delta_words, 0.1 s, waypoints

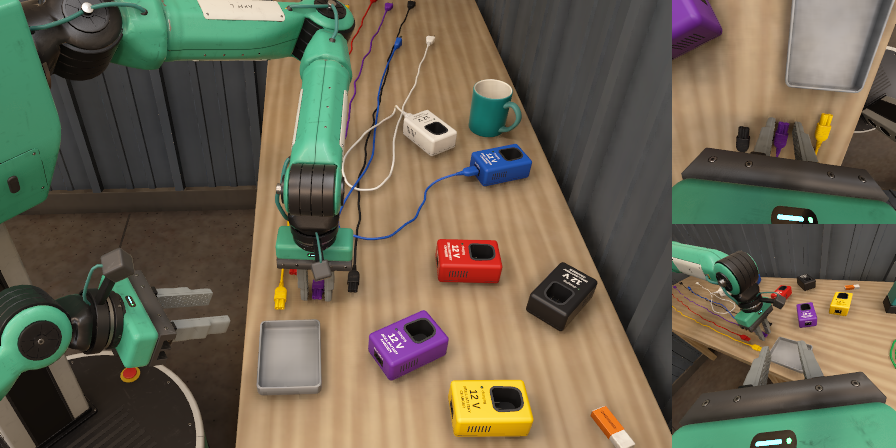R -155 616 516, 75 45 48, 53 0 -84, 40. L -32 779 692, 0 100 0, -100 0 6, 26. Camera 795, 0 68 74, 100 0 0

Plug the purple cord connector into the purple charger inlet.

R right 0 tipaway 0 L down 5 tipaway 0
